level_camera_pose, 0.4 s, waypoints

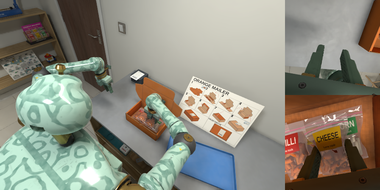R 89 789 547, 6 100 7, 79 0 -61, 42. L -210 658 692, 24 97 -4, 77 -21 -60, 30. Base. Camera 1657, 2 71 70, 100 -2 0
R522697387506600507579500439042 L448665423524597496577479440030 B500500500

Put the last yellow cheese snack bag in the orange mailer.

R522698387506600508579500438042
